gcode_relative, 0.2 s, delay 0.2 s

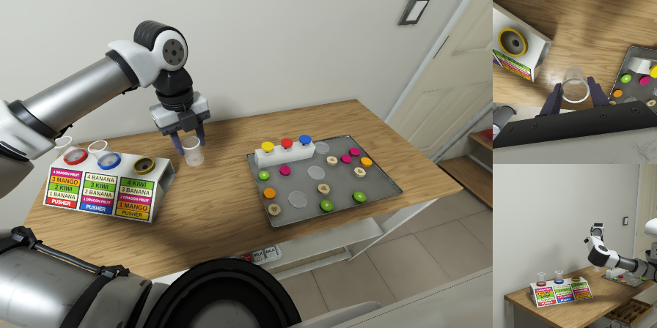R 627 20 169, 1 0 -100, 36 -93 0, 47. Base. Head -15 49. Camera 245 -20 507, 63 -17 -75, -26 -97 0

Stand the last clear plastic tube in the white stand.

G91 G1 X14.3 Y45.8 Z-2.4 A0.0 B0.0 C0.0 S42.8
